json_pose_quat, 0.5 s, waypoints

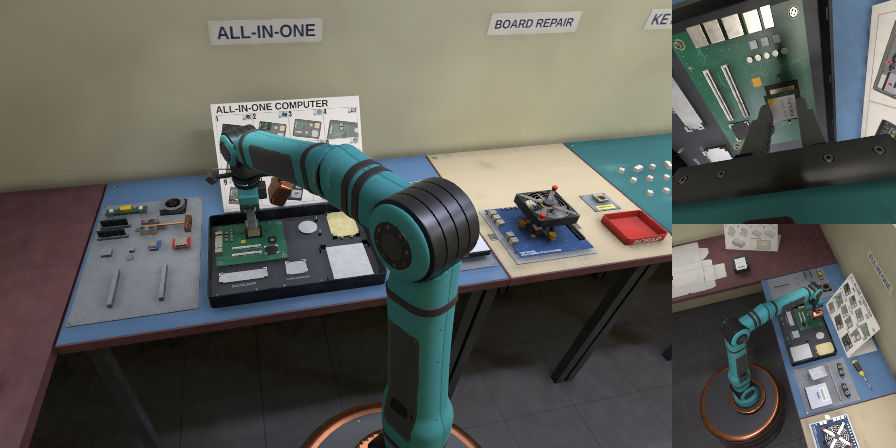R 579 348 53, 0 0 -100, 99 14 0, 29. Camera -293 213 786, 75 -8 -65, -7 -100 3
{"arm": {"position": [0.579, 0.348, 0.053], "rotation": [0.001, 0.656, 0.754, -0.001], "gripper": 0.029}}

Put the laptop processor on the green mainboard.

{"arm": {"position": [0.579, 0.345, 0.035], "rotation": [0.002, 0.657, 0.754, -0.001], "gripper": 0.019}}
